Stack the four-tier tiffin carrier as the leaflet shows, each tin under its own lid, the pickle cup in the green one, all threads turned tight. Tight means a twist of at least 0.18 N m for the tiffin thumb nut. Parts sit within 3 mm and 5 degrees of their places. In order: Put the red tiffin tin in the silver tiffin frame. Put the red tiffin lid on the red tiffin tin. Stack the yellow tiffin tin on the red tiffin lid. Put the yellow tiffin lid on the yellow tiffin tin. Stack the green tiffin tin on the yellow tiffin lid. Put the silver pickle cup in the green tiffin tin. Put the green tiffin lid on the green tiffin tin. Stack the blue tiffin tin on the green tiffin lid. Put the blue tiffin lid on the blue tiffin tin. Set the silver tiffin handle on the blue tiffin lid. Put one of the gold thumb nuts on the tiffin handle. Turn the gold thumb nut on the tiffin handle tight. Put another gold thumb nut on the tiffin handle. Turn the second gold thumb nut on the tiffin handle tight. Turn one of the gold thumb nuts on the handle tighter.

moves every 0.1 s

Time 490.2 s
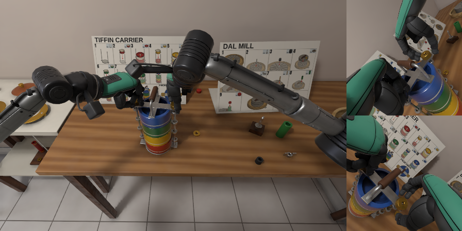C546 R502578339500600500487500599038t512522624i525574625m507575626r490542559l478540554e582558291 L475580341525593526434536434000t521456580i517449625m507456575r490460566l478461559e390572257 E500542

Rt502498500i499500500r500499504
Rt502499500r500501503l501500502
Rr500500502
R500496502l500500502 L499504501
R500490502r500500502l500500502 L499495500
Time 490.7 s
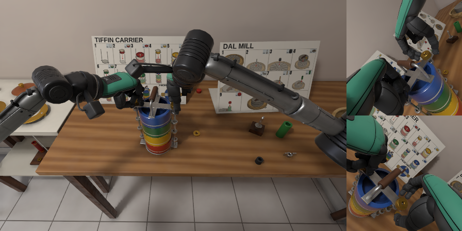C546 R502578339500600500487500599039t515520624i524574625m506574625r490541564l479540557e582558291 L475580340525594525434535434000t521456580i517449625m507456575r490460566l478461559e390571257 E500542

R500480501r500500502 L495487496
R499471500r500499501 L488480488
R500469499l500499501 L480478480i500499500
R500473499 L475479475
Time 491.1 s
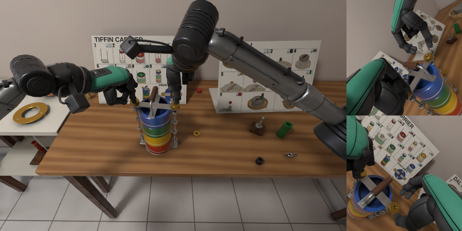C546 R502567339500600500487500599039t515519624i524574625m506574625r490540566l478539559e580553293 L470573335524594524434534433000t521456580i517453624m507457575r490460566l478461559e386566253 E500542

R500483500 L477482478i500499500
L483487483i500499500
L491493491i500499500
L497497497i500499500
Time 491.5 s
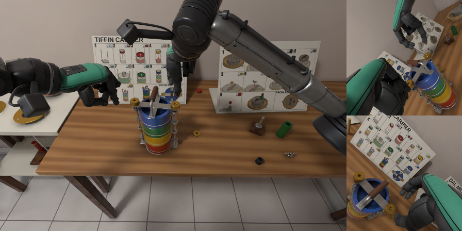C546 R502563339500600500487500599039t515519624i524574625m506574625r490540566l478539560e580552294 L463567328524594524434534433000t521456580i518455624m507457575r490460566l478461559e378558245 E500542

Li500499500
hold
Li500499500
hold
R500500499
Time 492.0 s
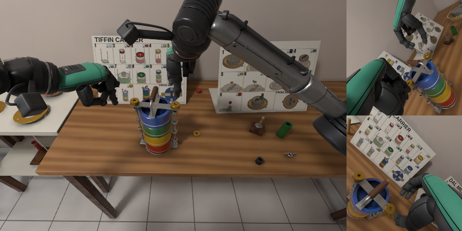C546 R502563339500600500487500599039t515519624i524574625m506574625r490540566l478539560e580552294 L462567328524594524434534433000t521457580i518455623m507457575r490460566l478461559e378557245 E500542

R500499498 Li500499500
hold
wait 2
Li499494502
Lt500499511i498484504m499500506
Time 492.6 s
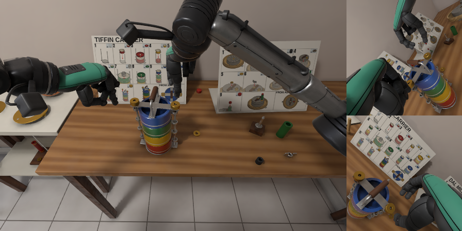C546 R502563338500600500487500599039t515519624i524574625m506574625r490540566l478539560e579552294 L462567328524594524434534433000t521457580i518455624m507457575r490460566l478461559e378557245 E500542

Lt498510531i498465505m498492527
Lt495535542i502454502m499465545
Lt495552530i505459499m500442540
Lt497544511i506470496m501455521l501500500
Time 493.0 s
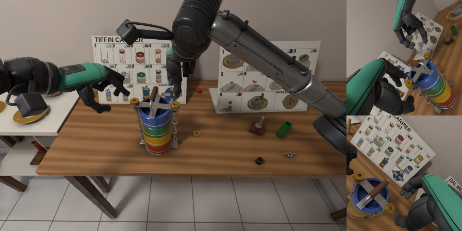C546 R502563338500600500487500599039t515519624i524574625m506574625r490540566l478539560e579552294 L462567328524594524434534433056t516488624i519411628m504423622r490460566l478461559e378557245 E500542

Lt499523499i505484496m502474503
Lt499508498m501488499
Li501497499
hold
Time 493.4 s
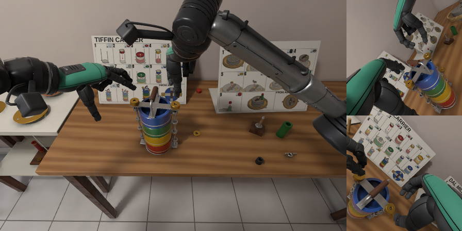C546 R502563338500600500487500599039t515519624i524574625m506574625r490540566l478539560e579552294 L462567328524594524434534433096t515511623i524395624m506395625r490460566l479461559e378557245 E500542

R501495500 L501500501499499500500t500492501i500508501m500506500
R502482501 L502501503498496501500t500486501i500514501m500512500
R507468503e502480505 L504502505497493502500t500485501i500514501m500512500
R517460506501500500500e512469502 L506504508495489503500t500488500i500512500m500512500
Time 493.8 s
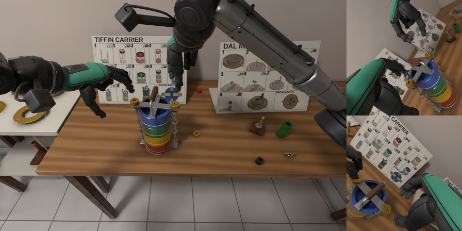C546 R503556339500600500487500599039t515519624i524574625m506574625r490540566l478539560e580547295 L463567329521595523437531429077t515498624i524408625m506405625r490460566l479461559e380559247 E500542

R528458510504500501500e520473497 L508504511493486503500t500488500i500512500m500512500
R536461512510499502500e528485490 L510503513492485504500t500487500i500511500m500512500
R541468512513499502500e534495484 L510505512492484504500t500488500i500511500m500512500
R545473514513499502500 L509503512493484504500t500497500i500505500m500510500
